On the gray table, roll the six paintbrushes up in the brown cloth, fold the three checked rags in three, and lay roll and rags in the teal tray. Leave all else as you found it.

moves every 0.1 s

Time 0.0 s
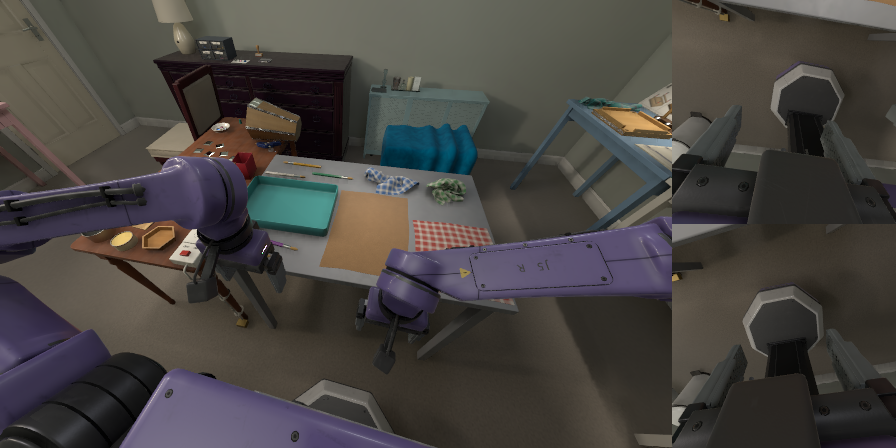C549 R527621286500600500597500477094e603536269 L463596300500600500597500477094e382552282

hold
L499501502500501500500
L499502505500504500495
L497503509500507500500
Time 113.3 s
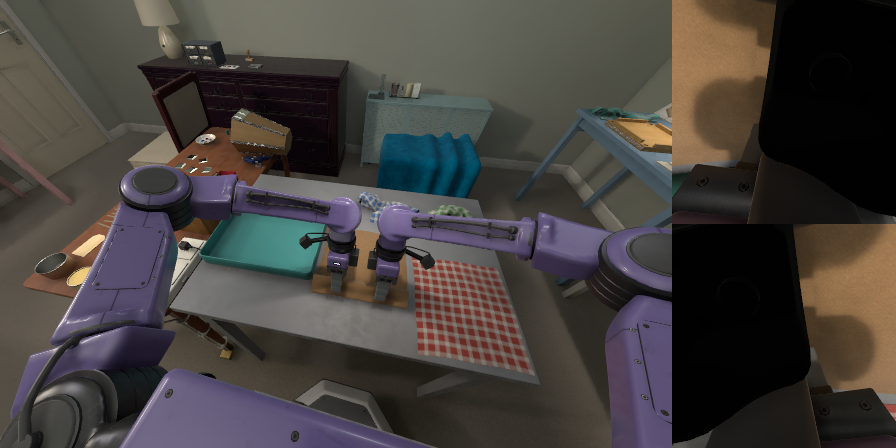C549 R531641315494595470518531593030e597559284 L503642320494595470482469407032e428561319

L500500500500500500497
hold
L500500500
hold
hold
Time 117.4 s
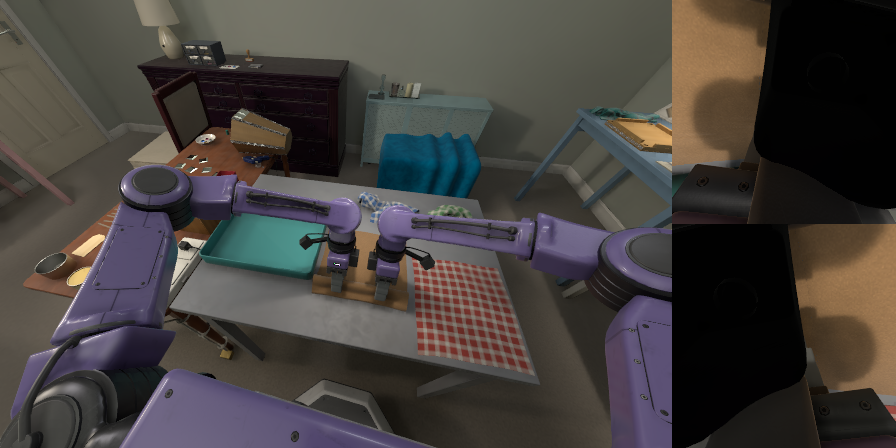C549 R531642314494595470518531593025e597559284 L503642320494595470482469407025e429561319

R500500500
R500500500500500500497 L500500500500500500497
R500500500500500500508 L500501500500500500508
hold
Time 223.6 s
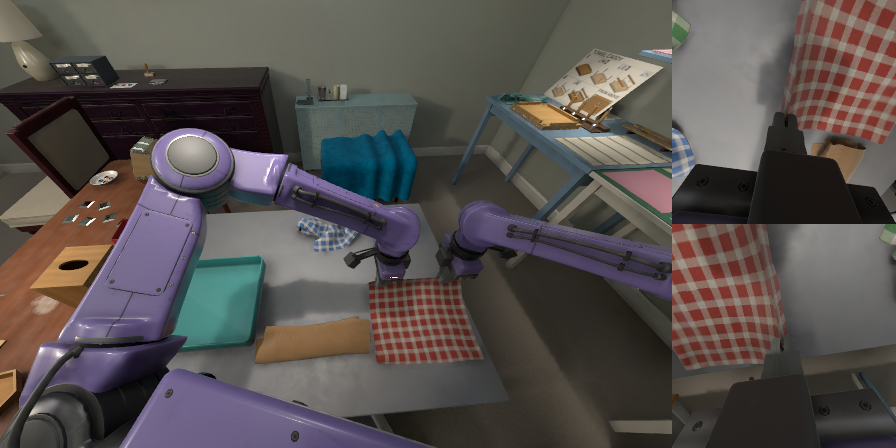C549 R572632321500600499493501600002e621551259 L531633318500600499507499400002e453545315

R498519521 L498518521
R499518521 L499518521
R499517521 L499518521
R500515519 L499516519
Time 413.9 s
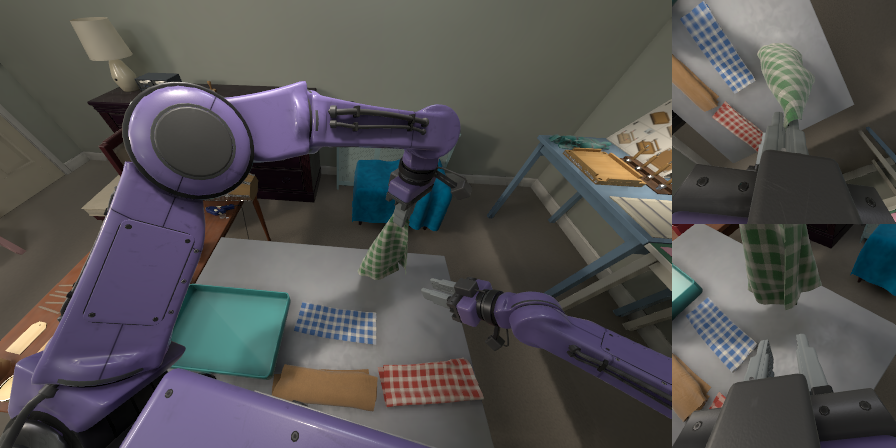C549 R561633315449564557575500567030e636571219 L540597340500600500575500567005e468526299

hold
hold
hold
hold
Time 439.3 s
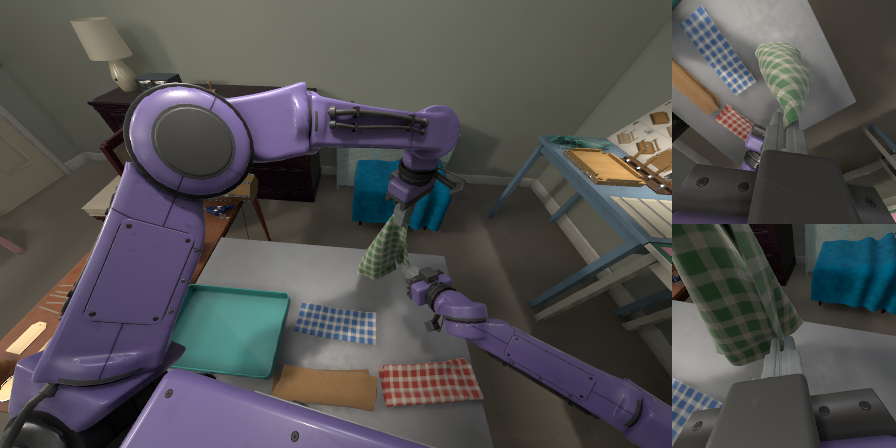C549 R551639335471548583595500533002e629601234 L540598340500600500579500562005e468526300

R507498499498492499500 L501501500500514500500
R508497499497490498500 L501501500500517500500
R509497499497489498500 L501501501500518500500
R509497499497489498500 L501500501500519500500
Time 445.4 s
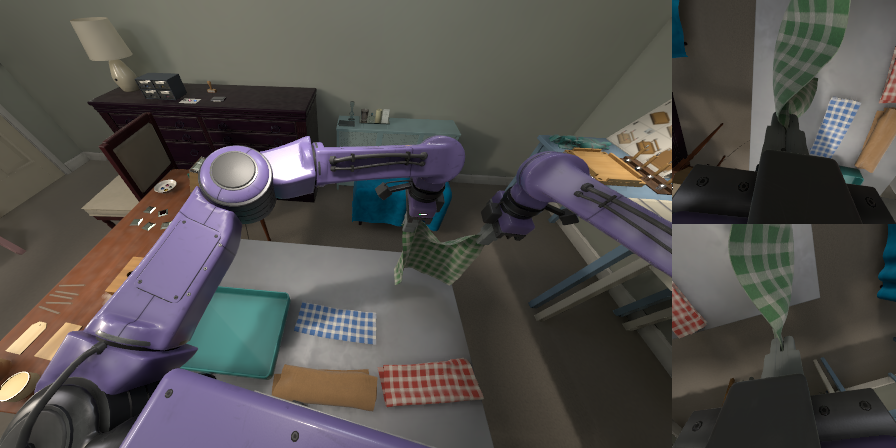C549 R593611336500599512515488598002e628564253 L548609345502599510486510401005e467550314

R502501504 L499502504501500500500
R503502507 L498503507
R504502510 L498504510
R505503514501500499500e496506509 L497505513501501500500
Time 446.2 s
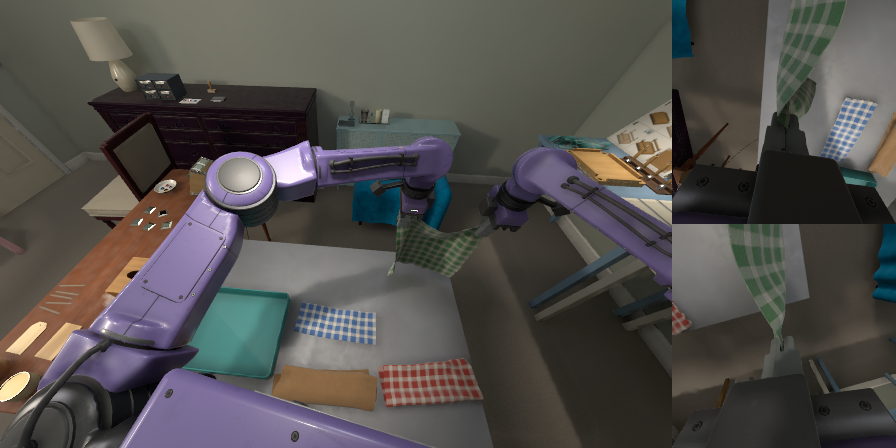C549 R597613345501599513515487598002e625566259 L546613353502599513486513402005e467553315

R505502514 L497505513e501509502
R504502510 L498504509501500500500
R503502507 L498503507
L499501504
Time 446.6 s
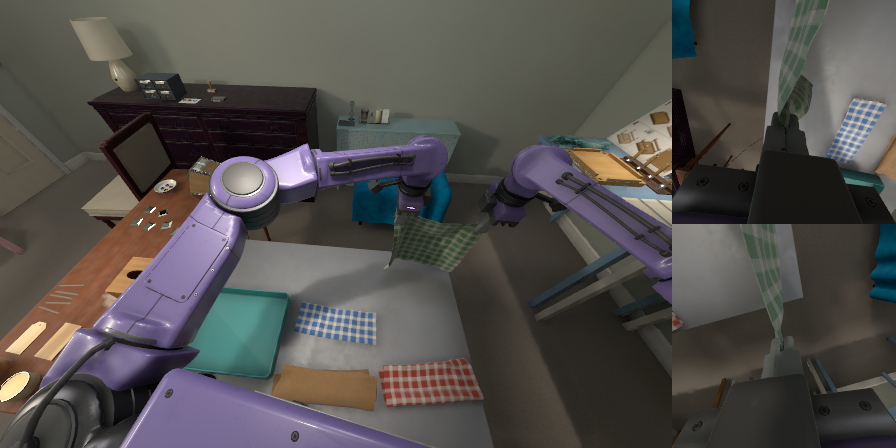C549 R598614348502599513514487598002e623566261 L546614356502599514486514402005e468555315

R500500502
hold
hold
hold
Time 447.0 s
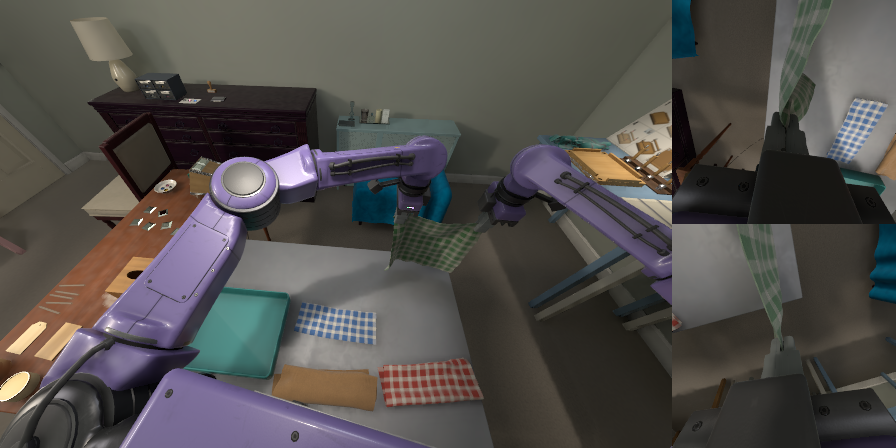C549 R598614349502599513514487598002e623566262 L546614357502599514486514402005e468555315

hold
hold
hold
hold
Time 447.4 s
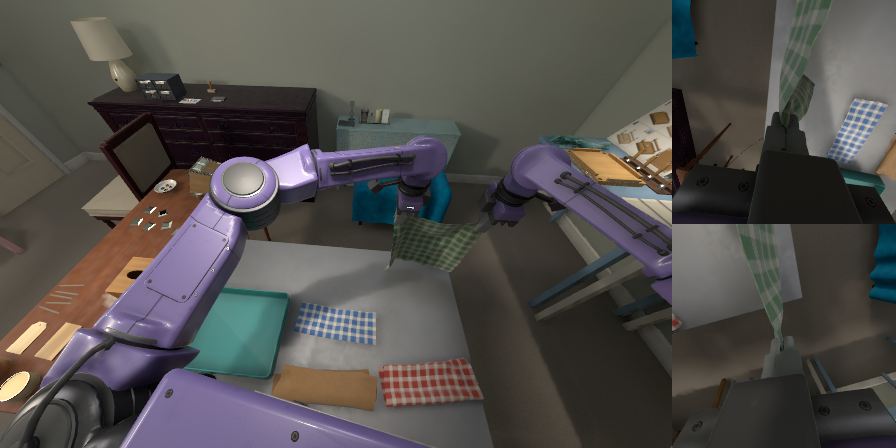C549 R598614349502599513514487598002e623566262 L546614356502599514486514402005e468555315

hold
hold
hold
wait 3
R500503500 L500504500
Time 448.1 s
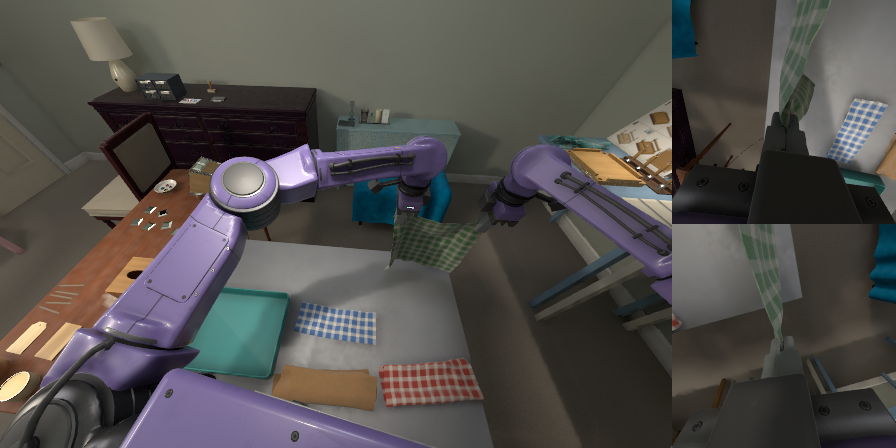C549 R598614349502599513514486598002e623566262 L546614356502599514486514402005e468555315

R500507499501500500500 L500508499
R500514499 L500514499501500500500
R500519498501500499500 L500519498
R499525495502500499500 L499525495502500499500
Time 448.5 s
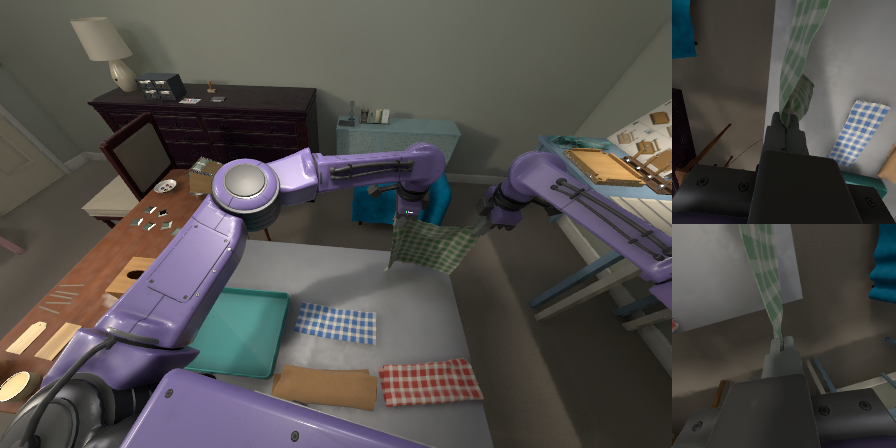C549 R598618349502599514514486598002e623568261 L546618356502599515486515402005e468556316

R499528492 L498528492
R499528486502500500500 L497528486502500499500e492508505
R498526482502500500500 L497526482e492506504
R497525478502500500500 L497525478501500500500e493507504
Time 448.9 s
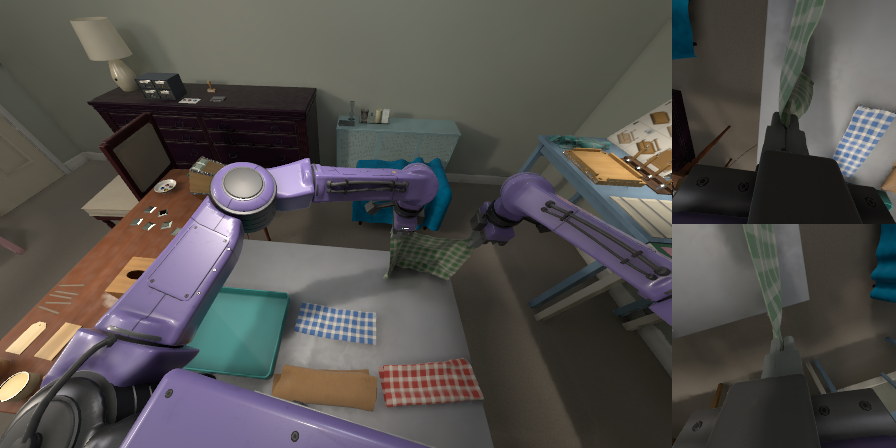C549 R598627345503599517514483598002e626571257 L545628352503599517486517402005e465559317

R496524477502500500500 L497524477501500500500
R496524476e509511480 L497524477502500500500
R496523477501499500500 L497523477
R497523477502499500500 L496523477502501500500
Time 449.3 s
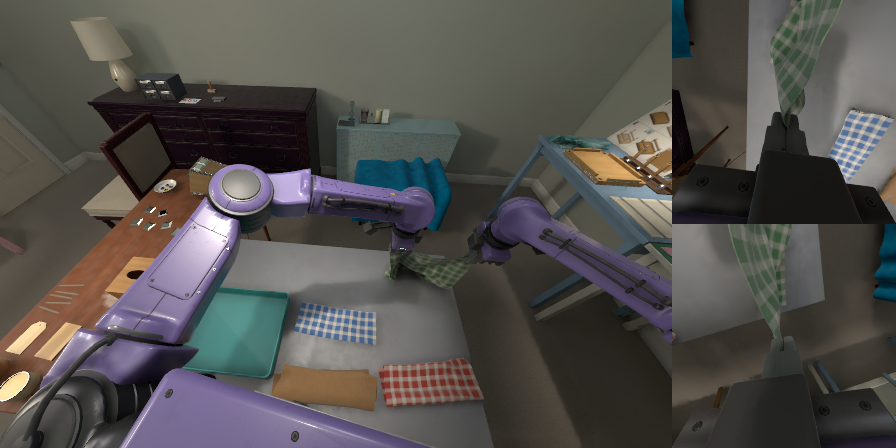C549 R597635338503598519514481597002e630574250 L544635345502598519486519403005e463560318

R497524477 L496523477
R497524476502500500500 L496524476501500500500
R496524476 L497523476501500499500
R496523477502500500500 L497523477502500499500e503504500
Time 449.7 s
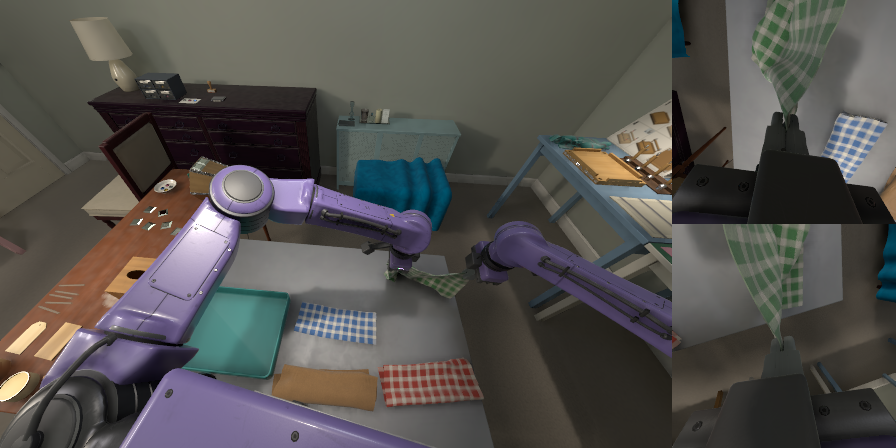C549 R596643329503598521514479597002e632576243 L543643337503598520486520403005e463560318

R497523477502500499500 L497523477503500499500e503505500
R497523477503500499500 L496523477503500500500e504507500
R497523477504500499500 L497523476504500500500
R497523477504500500500 L497523476504500499500
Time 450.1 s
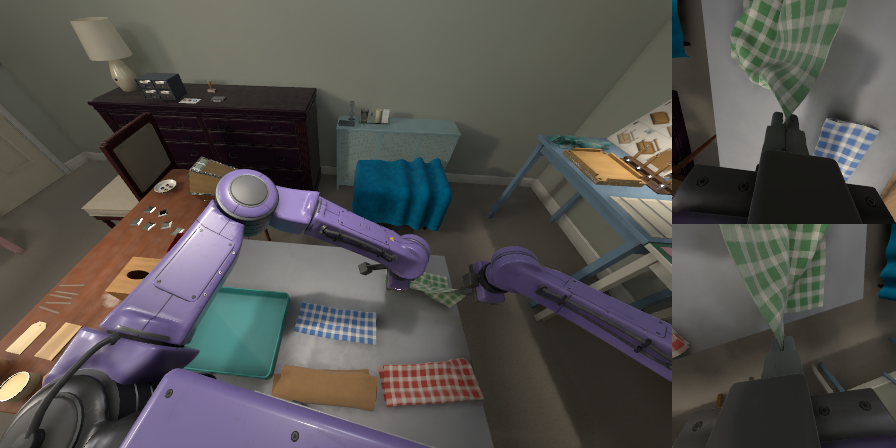C549 R595653320504597524514475596002e634578237 L542653328503597524486524404005e465562318

R497522477505500500500 L497523477505500499500
R497522476505500499500 L497522477505500499500
R497522476505500499500 L497522477505500499500
R497523476505500499500 L497522477505500499500e512506496
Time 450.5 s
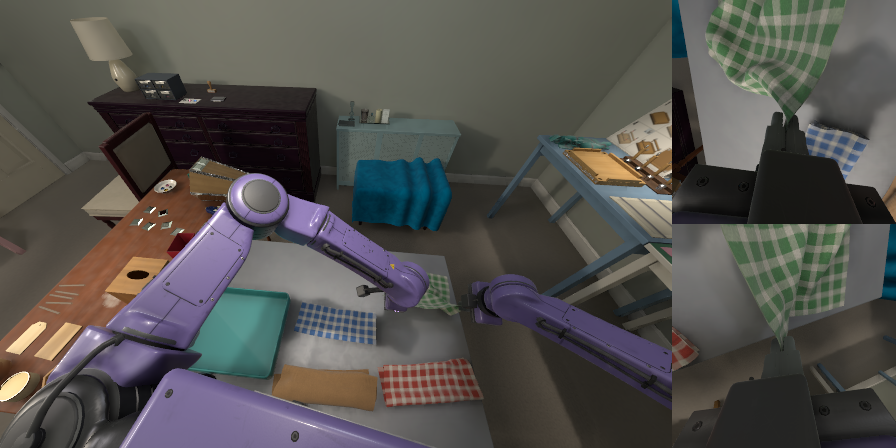C549 R594660313505596529514470595002e635580230 L541660321504595529486530406005e469563316

R497523477505500499500 L496522477505500499500e515510495
R496522477506500499500 L497522477505500500500e516510494
R497522477506500499500 L496522476505500500500e517510493
R496522476505500499500 L497522476505500499500
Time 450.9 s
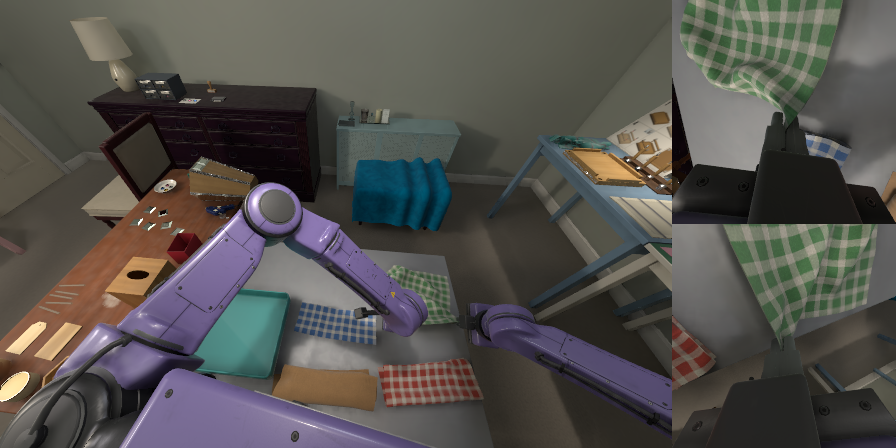C549 R593668305506593535513464592002e635581224 L540668313505594535487535407005e474567314

R497521476505500499500 L497521476505500499500
R497517478505500500500 L497518477505500499500
R497513480504500500500 L497514480504500500500e511515495
R497509484503500500500 L497509484503500499500e504516498
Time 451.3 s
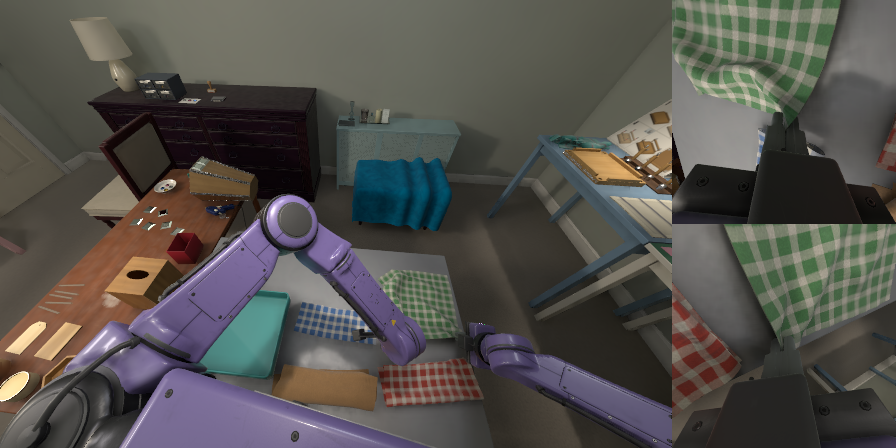C549 R592675296506591542513458590002e635581219 L539675304506591542487542410005e480570312

R498507488502500499500 L498506488502500500500e499517500
R498504493 L498503494
L499501497501500500500
R500500499
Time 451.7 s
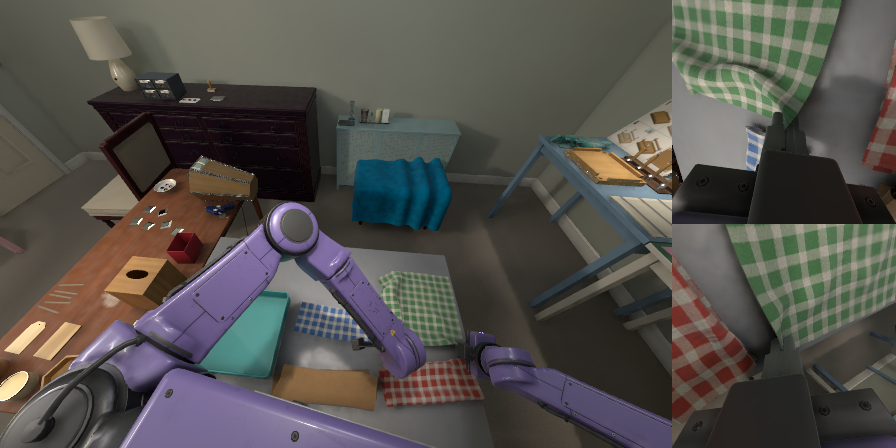C549 R591676293507590543513456589002e635581217 L538676301506590543487544411005e480574312

hold
hold
L500500500
R500500500501500500510 L500500500500500500506
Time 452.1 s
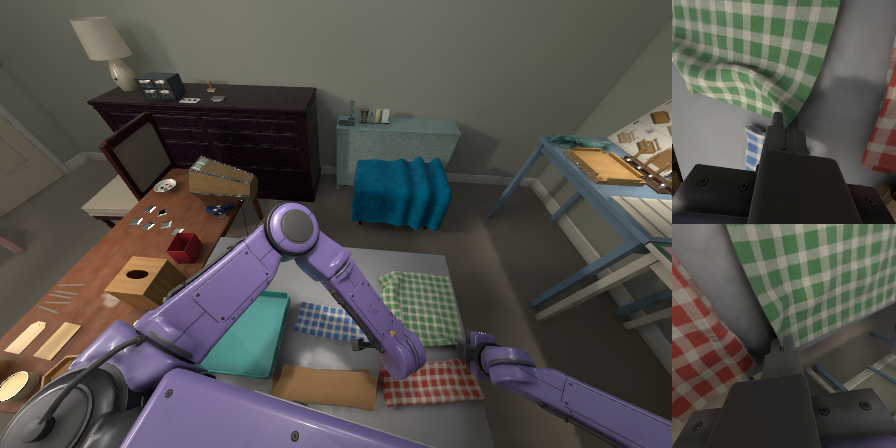C549 R591676293507590543513456589005e635581217 L538676301506590544487544411005e480574312

R500500500501500500504
R500500499500500500497 L500500499500500500510
L500499499500500500503
R500499498500500501507 L500498498
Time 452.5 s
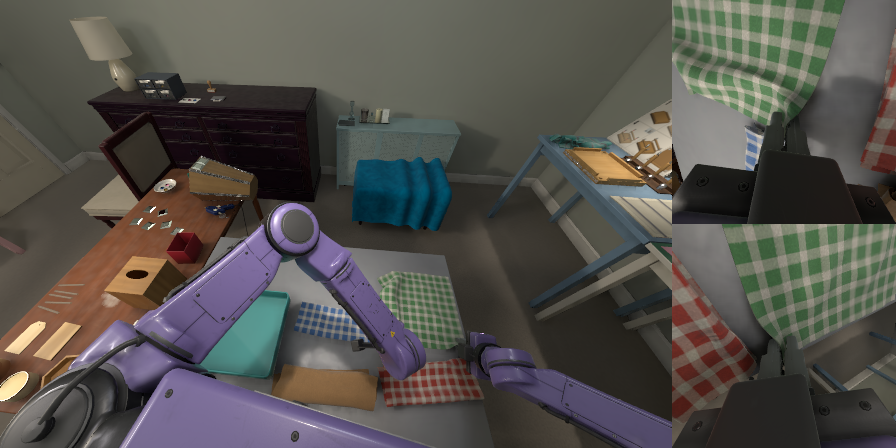C549 R591676293507590543513456589015e635581217 L538676300506590544487544411007e480574312

R499497496499499501500 L499497496499500500508
R499494492498499501505 L499494492497500500513
R497487486494500501500 L498487487493500501500
R497480483490500501505 L497480483489500501505
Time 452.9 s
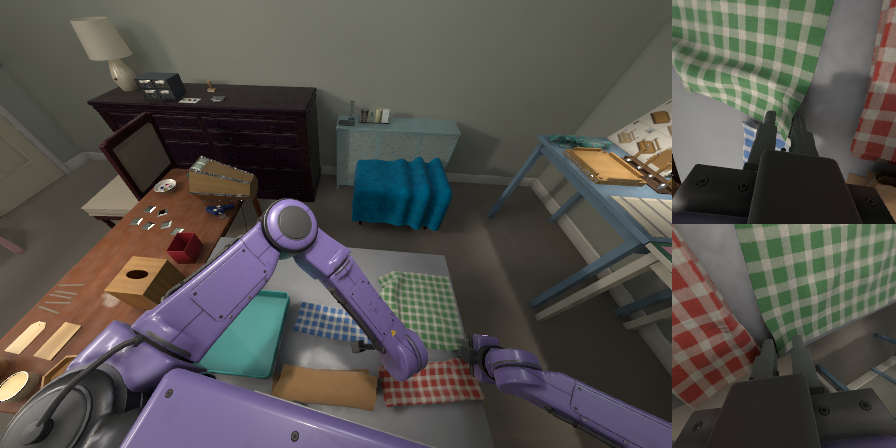C549 R591673289506592540513460591025e635580214 L538673297506592539487539409025e479572312

R498473487485500502500 L497474486485500502500
R499470495483500503504 L498470495483500503504
R498472507483500503500 L502472507484500503500e472494513
R498476517485500502503e502500527 L504475516485500502503
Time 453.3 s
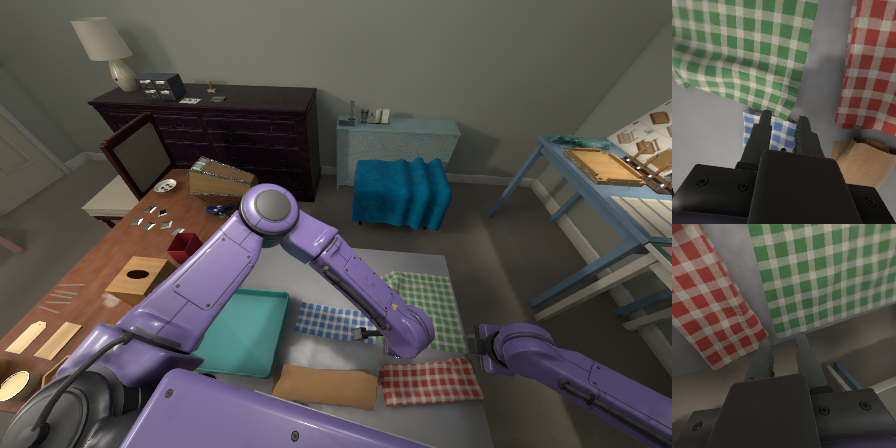C549 R591664289503598522514478596032e635578213 L538664296503598521486521403032e472568316

R498480525487500502500e501504535 L505481523487500502500
R498483528488500502503 L505484527488500501503
R499483529489500502500 L506484528489500501500
R499484530490500502500 L506485529490500501500
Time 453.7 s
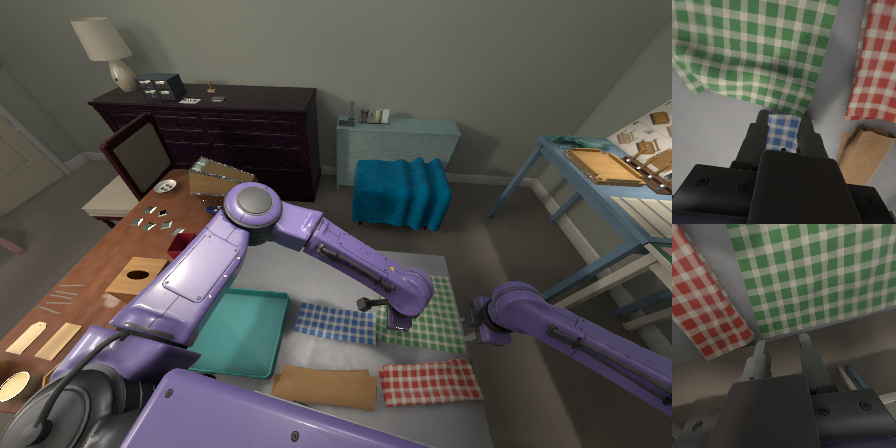C549 R590658298501600507514493599035e635579226 L540658305501600506486507401035e465569318

R499487531492500501500 L506488530492500501500
R499490532494500501504 L506491531495500501504
R499494534 L507494533497500501500e501507500
R500496535 L507496534e501509500
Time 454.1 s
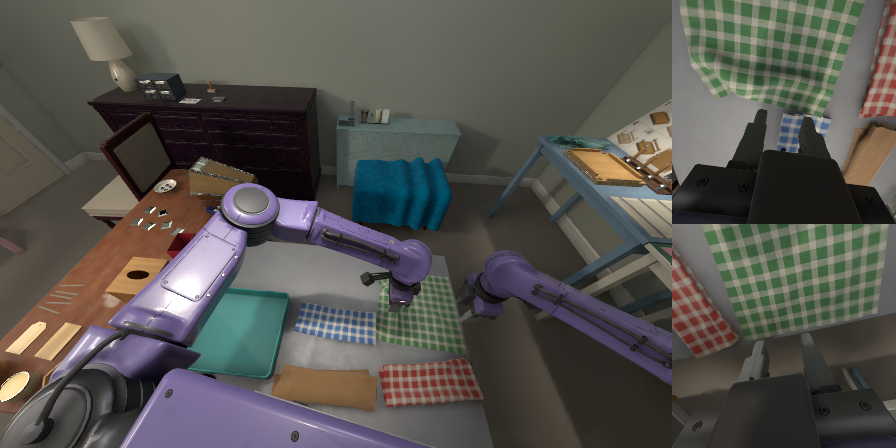C549 R590655309499600501515500599039e633579238 L542655316500600500486500401039e463570319

R501497535 L507498534
R500498535 L507498534
R500498531 L506499530
R500498527500500500503e491504521 L505498526501500500503
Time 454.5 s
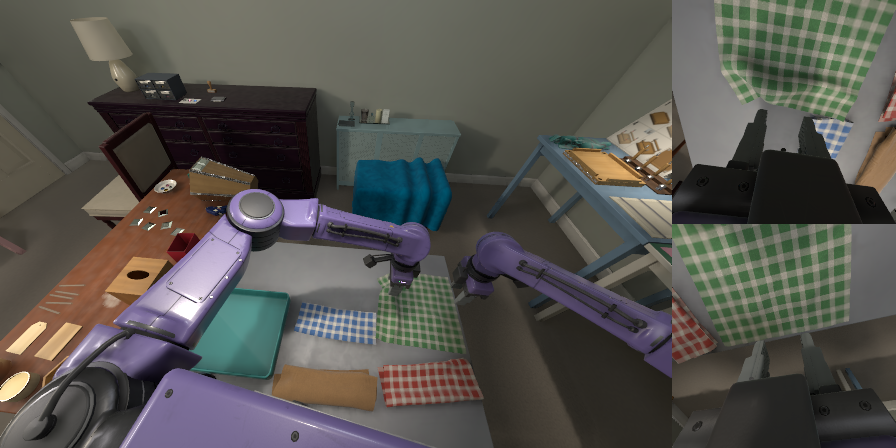C549 R590654321499600500514500599041e630580248 L544655328500600499485499401039e465573318

R500498521 L504498520
R500499515 L503498514
L502499508
hold
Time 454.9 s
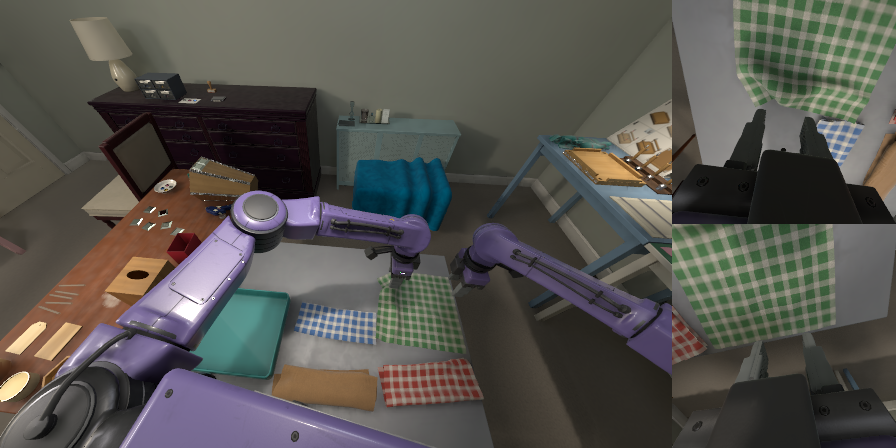C549 R590654326499600500514500599042e628581253 L545654332500600500486500401042e467574318

R500500501 L500500501
hold
hold
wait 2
R500502497 L499502497
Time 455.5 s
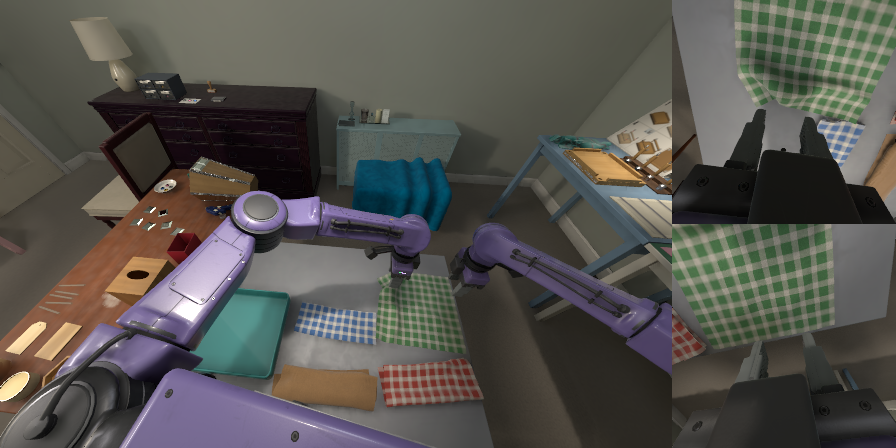C549 R590654326499600500514500599042e628581253 L545654333500600500485500401042e467574318

R500505493 L498506494
R500510489 L497510489
R500513485 L497514485e497508501
R500518480 L496518481
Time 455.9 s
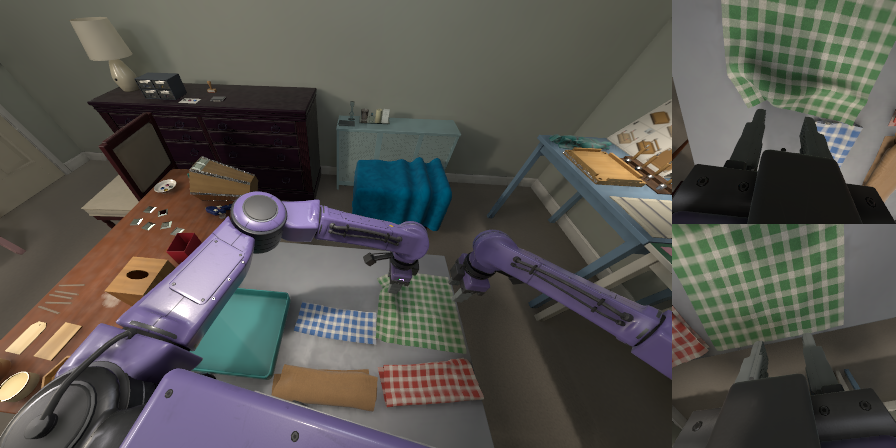C549 R590657322499600501515500599042e629581251 L544657329500600500486500401042e466574318

R501521476500500499500 L495521478
R501523475 L494522476
R500523474 L493523475
R500524474 L493523475
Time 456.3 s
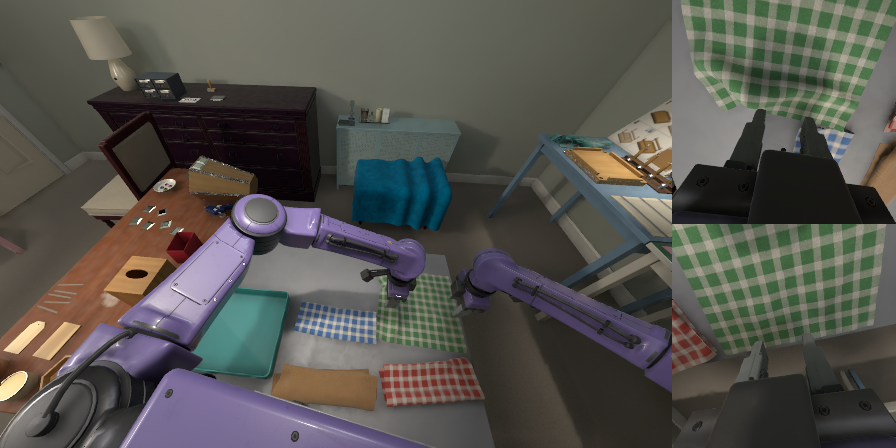C549 R590664314500600500514499599042e631583246 L542664321500600500485500401042e465576318

R500523475 L494523476e498511499
R501523480 L495523481
R500521486e500506493 L497522486
R500519493 L498519493
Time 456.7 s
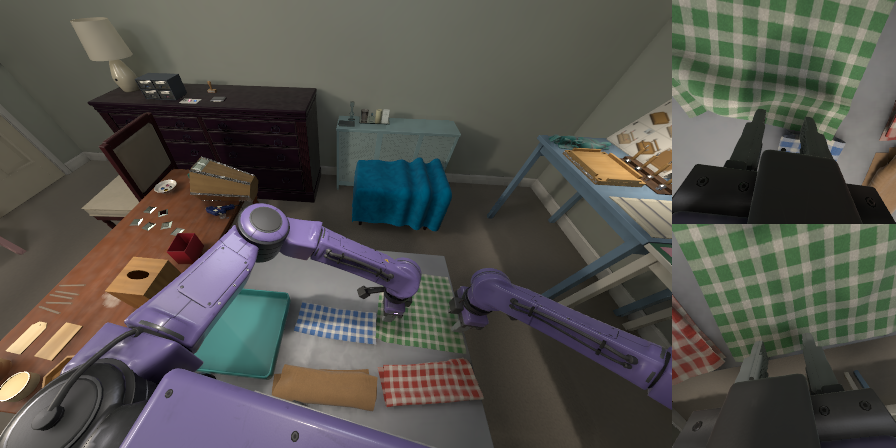C549 R590674307500600500515500599042e632585242 L541674314500600500485500401042e466581318

R500515497 L499514498
R500511499 L500511499
R500509499 L500509500
R500507500 L500508500
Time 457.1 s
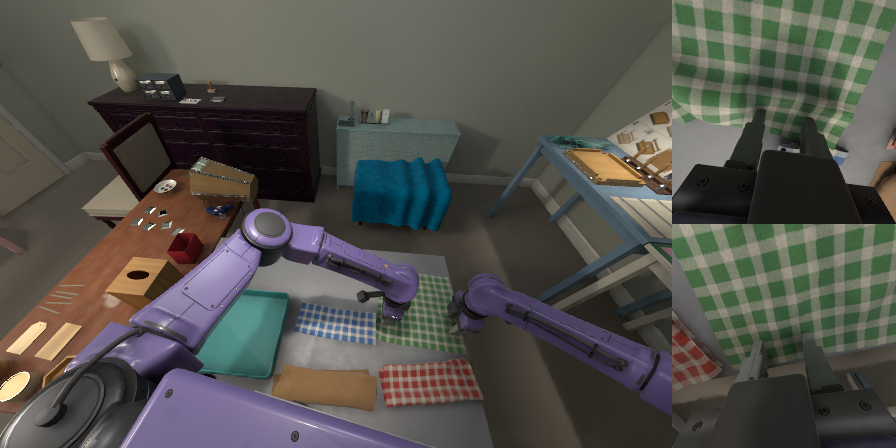C549 R590677307500600500514500599042e631587242 L541677314500600500485500401042e467584317

R500506500 L499507500
R500505501 L500505500
L500503500
R499502500
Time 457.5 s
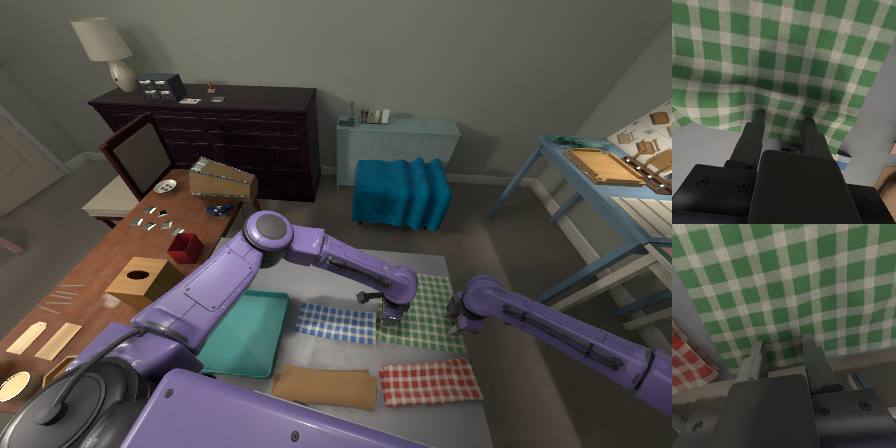C549 R591679307500600500514500599042e631588242 L541680314500600500486500401042e467585317

hold
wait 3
R500501500 L500501500
L500503500
R500502500 L499504500
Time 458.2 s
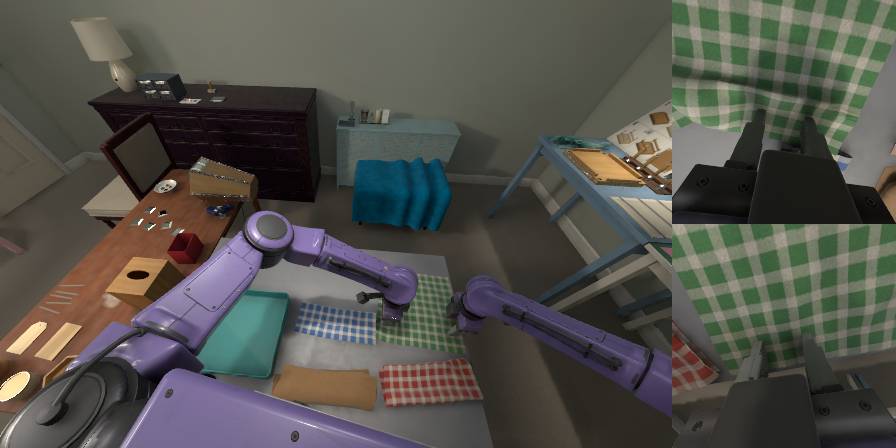C549 R590680307500600500514499599042e631588243 L541680314500600500485500401042e467585317

R500502500500499500493 L499504500500500499493
hold
R500503500
hold
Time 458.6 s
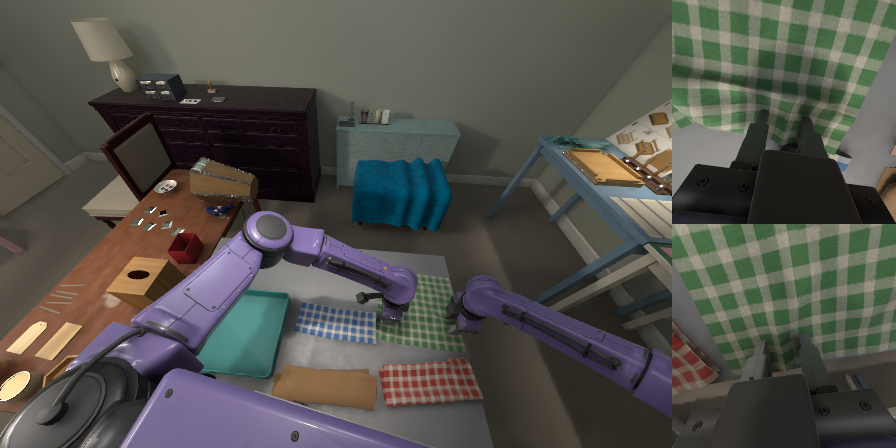C549 R591680307500600501514499599035e631588243 L541680314501600500485500401035e467585317

R501503500500500500495 L500503501499500500495
hold
R501502501500500500495 L500503501500499500494
hold
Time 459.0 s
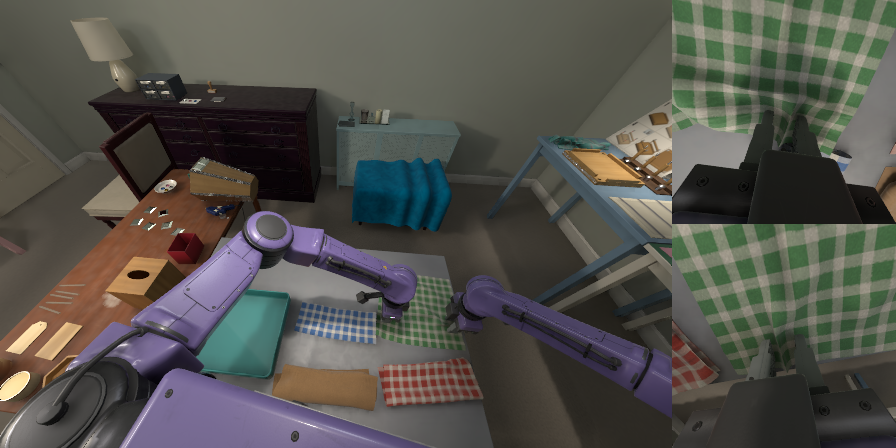C549 R591680307500600501514499599026e631588243 L541680314501600500486500401025e467585317

R501503500500500500494 L500503500500500500495
hold
R500503500500500500495 L500503500500500500495
hold
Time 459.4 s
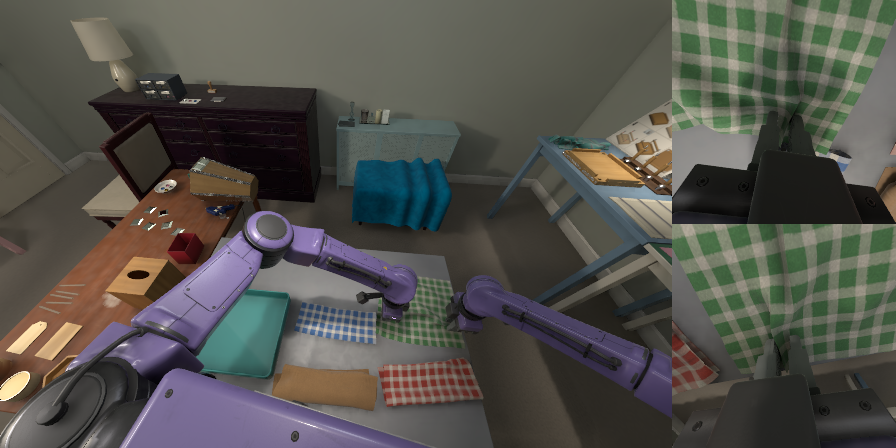C549 R591680307501600501514499599015e631588243 L541680314500600500486500401015e467585317

R500502500500500500495 L500503500500500500494
hold
R501503500500500500496 L500503501499500500497
hold
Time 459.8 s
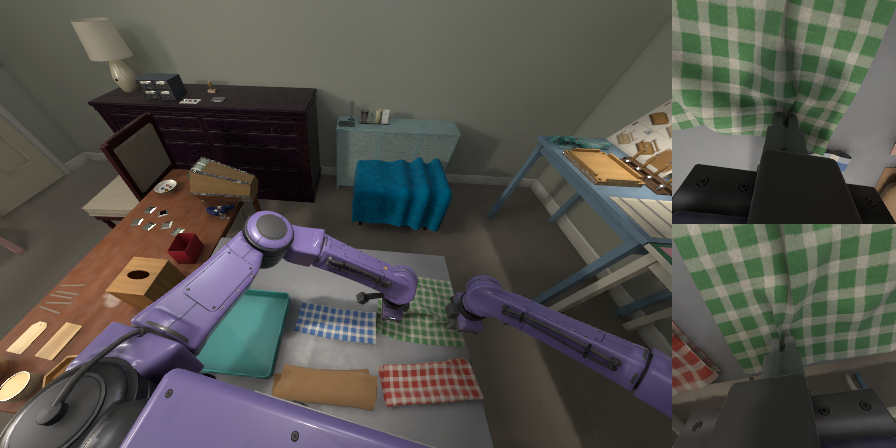C549 R590680307501600501514499599004e631588243 L541680314500600500486500401004e467585317

R501503500499500500495
hold
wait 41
R501504501
hold
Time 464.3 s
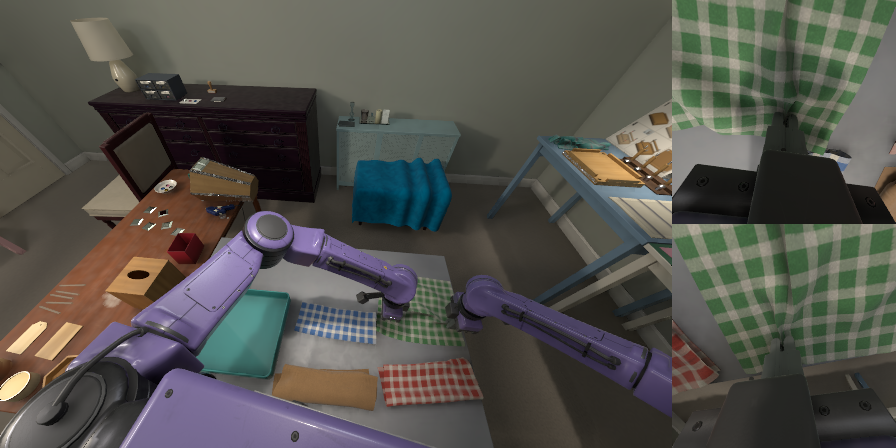C549 R591680307501600500514500599002e631588244 L541680314500600500486500401004e467585317

R501503500
L500504501
hold
L500503501
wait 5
L500503501500500500497
L500502501
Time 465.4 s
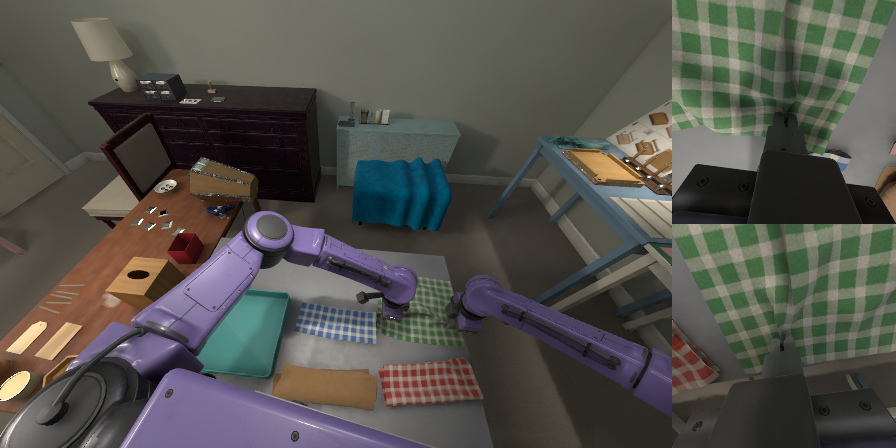C549 R591680307501600500514500599002e631588243 L541680314500600500486500401003e467585317

hold
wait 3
R501499502 L500498502
R501493503500501500500 L500493503
R502485505 L500485505
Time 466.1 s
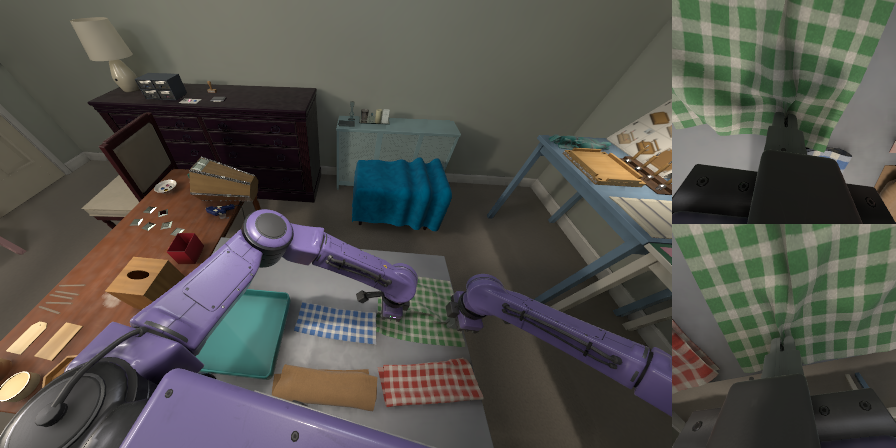C549 R590679307500600500514500599002e630588243 L541679314500600500486500401002e467584317

R502477506 L500477506
R502470506 L500470507e495484504
R501465507500500501500 L500465508e494481504
R501462508 L500462508e493479504
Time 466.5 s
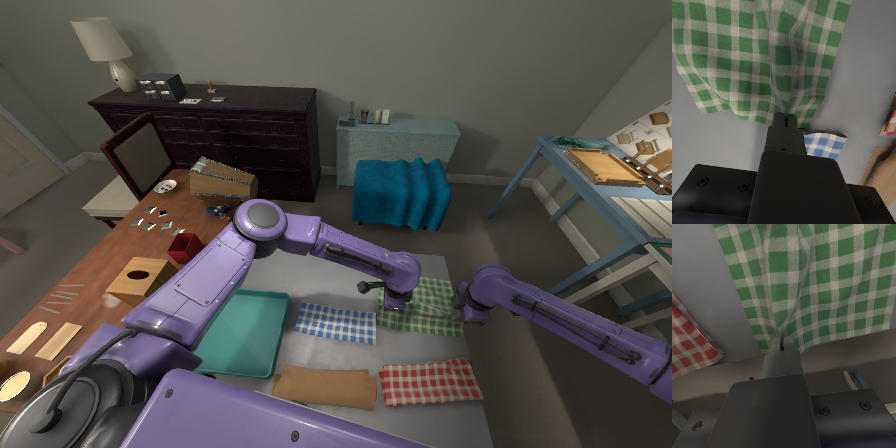C549 R591668310500600501514499599002e632584242 L541668317500600500486500401002e465579318

R500460508 L499461508e492478504
R500461507e501494499 L498460508e491478503
R499460507e501490500 L498460507e490479502
R499460507 L498460507e493477501
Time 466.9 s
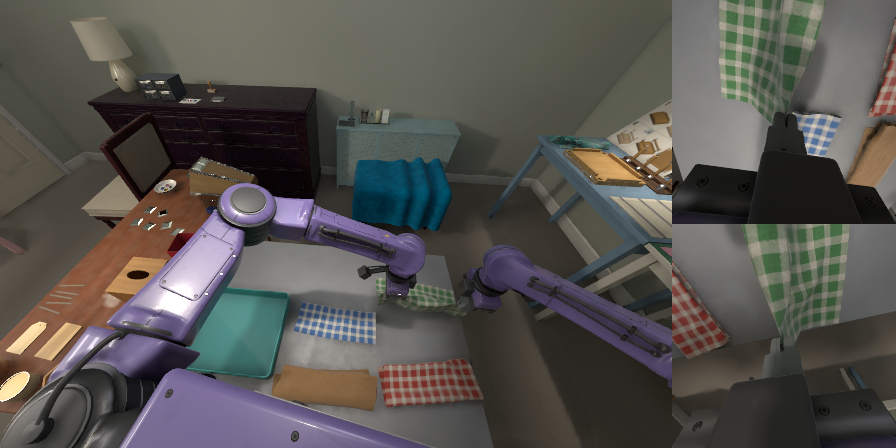C549 R591656312500600500514500599002e632581241 L540655319501600500486500401002e462571319

R499460507 L498460507e492477500
R499461507 L497460507e492479500
R498461507 L496460507e491480500
R493463507 L491463507e487480500
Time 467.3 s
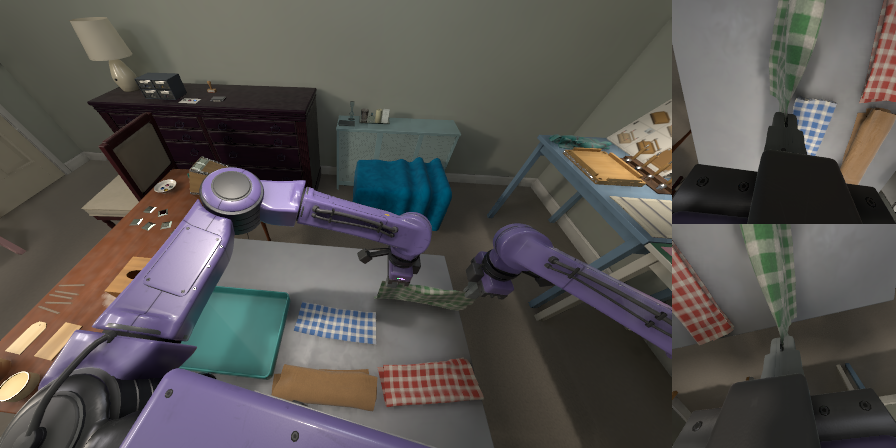C549 R591640315500600500514500599002e632576242 L539639322500600500486500401002e459563319

R486466506 L484466507e483480500
R476474506 L475475506e474484501
R467482506 L467483506e467489502
R462492505 L462492505e463494502
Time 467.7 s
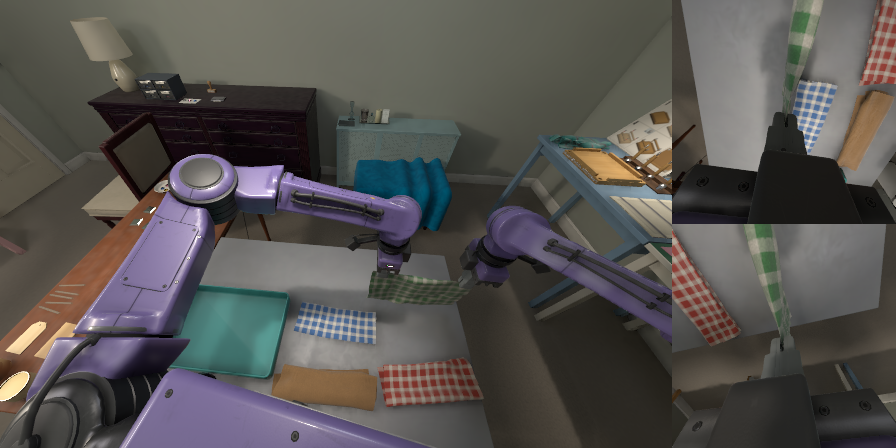C549 R582631317500600500514500599002e631573247 L530631324501600500486500401002e450557320

R459497504 L459497504e461497501
R459500503 L459500503e461498499
R460500503 L459500503e461498497
R460500503 L460500503e461498495
